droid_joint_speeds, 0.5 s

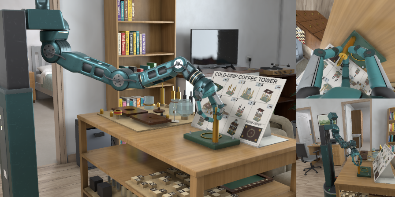R joints 53 64 47 -19 -57 -140, 500 -585 949, 30 -24 -93, -5 96 -26, 19, tips 0 -18 151, 14 8 152, -16 9 151. Torso joints 563. Base. Camera -472 -1608 1273, 53 83 -18, 84 -54 -1

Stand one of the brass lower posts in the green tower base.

[0.00, 0.00, 0.01, 0.00, -0.01, 0.00, 0.77, 0.000, -0.056, 0.023, 0.073, 0.035, 0.039, -0.069, 0.037, 0.041, 0.000, 0.000, 0.000, 0.000]
